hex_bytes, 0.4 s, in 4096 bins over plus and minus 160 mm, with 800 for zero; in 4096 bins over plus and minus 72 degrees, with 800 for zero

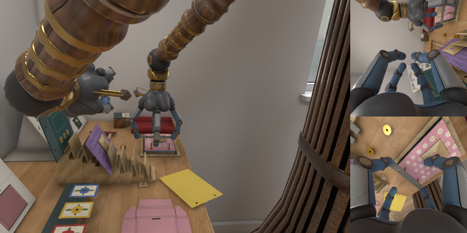R -55 353 861, -1 100 0, 99 1 12, 118, tips 0 -68 179, 66 0 179, 0 69 179, -67 0 179. L -202 138 650, 4 17 98, 67 73 -15, 27, tips 0 24 179, 23 0 179, 0 -23 179, -24 0 179. Base. Camera 434, 2 30 95, 100 -6 0

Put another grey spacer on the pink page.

7B18E47E38008008006AE800800800800800800800800800800800800800800800800800800DC4800800800800800800800800800800800800800800800
